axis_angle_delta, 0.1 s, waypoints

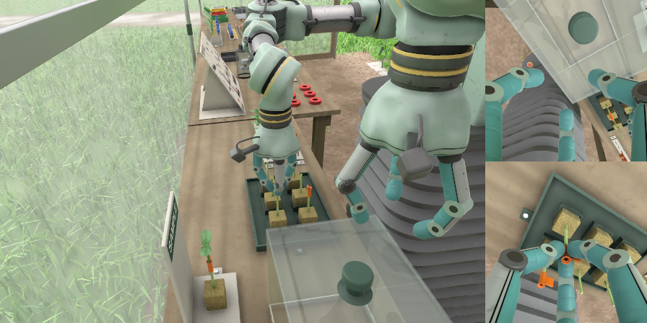R 435 66 131, 0 0 -100, 1 -100 0, 5, tips 0 -10 147, 9 5 147, -10 6 147. L 346 335 289, 0 0 -100, 100 1 0, 54, tips 0 35 147, 30 -18 147, -31 -17 147. Base. Camera 520 596 539, -3 -84 -54, -99 8 -7

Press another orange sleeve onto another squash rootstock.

right position: 0.0 0.0 0.0; rotation: 0.12 -0.08 -0.99 0.8; gripper: 0.0; thumb: 0.0 0.5 -0.2; index: -0.5 -0.3 -0.2; middle: 0.7 -0.3 -0.3
left position: 0.0 -0.1 0.0; rotation: 0.18 0.44 -0.88 0.4; gripper: 5.4; thumb: 0.0 0.0 0.0; index: 0.0 0.0 0.0; middle: -0.1 -0.1 -0.1
base: 0.0 0.0 0.0
